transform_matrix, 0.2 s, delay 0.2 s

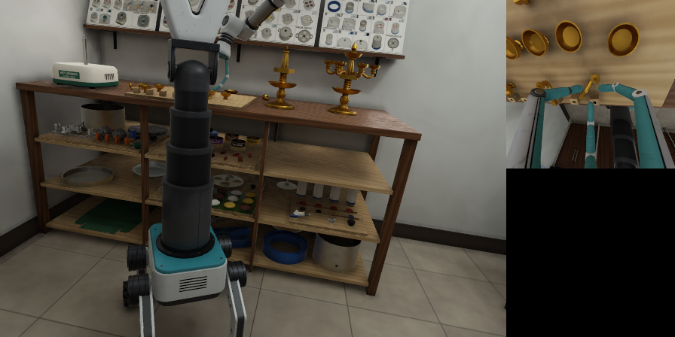R 504 -174 873, -14 34 -93, -92 -38 0, 37, tips 0 -25 199, 22 13 200, -21 12 199. Base. Camera -947 173 1016, 87 -36 -33, -35 -93 10
matrix: 0.357 -0.924 -0.135 0.504 -0.861 -0.381 0.336 -0.174 -0.362 -0.004 -0.932 0.873; gripper: 0.037; thumb: 0.000 -0.025 0.199; index: 0.022 0.013 0.200; middle: -0.021 0.012 0.199
base: 0.000 0.000 0.000

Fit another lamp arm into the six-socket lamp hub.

matrix: 0.357 -0.924 -0.136 0.496 -0.865 -0.382 0.325 -0.162 -0.353 0.001 -0.936 0.840; index: 0.022 0.013 0.199
